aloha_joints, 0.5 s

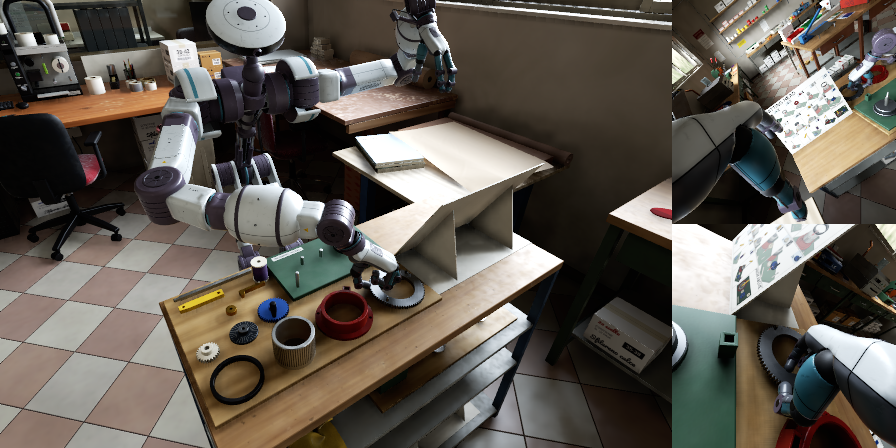R joints 110 25 -84 77 86 -57 -11, 855 36 22, -3 -6 -100, 49 87 -7, 8, tips 24 40 133, 27 80 135, 9 56 78. L joints 123 94 -47 123 96 -96 30, 478 483 424, 0 0 -100, -100 0 0, 119, tips 21 14 152, 30 -130 154, 6 -130 154. Torso joints 392. Base. Camera 1467 -424 746, -72 41 -56, 49 87 0
[2.147, 1.643, -0.826, 2.140, 1.683, -1.671, 0.518, 1.00, 0.021, 0.014, 0.152, 0.030, -0.130, 0.154, 0.006, -0.130, 0.154, 1.911, 0.442, -1.458, 1.349, 1.497, -0.994, -0.194, 0.07, 0.024, 0.040, 0.133, 0.027, 0.080, 0.135, 0.009, 0.056, 0.078, 0.392, 0.000, 0.000, 0.000]

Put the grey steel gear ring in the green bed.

[2.147, 1.645, -0.826, 2.141, 1.685, -1.670, 0.518, 1.00, 0.021, 0.014, 0.152, 0.030, -0.130, 0.154, 0.006, -0.130, 0.154, 2.012, 0.267, -1.474, 1.037, 1.614, -1.309, -0.557, 0.00, 0.026, 0.054, 0.126, 0.029, 0.065, 0.128, 0.009, 0.056, 0.078, 0.393, 0.000, 0.000, 0.000]
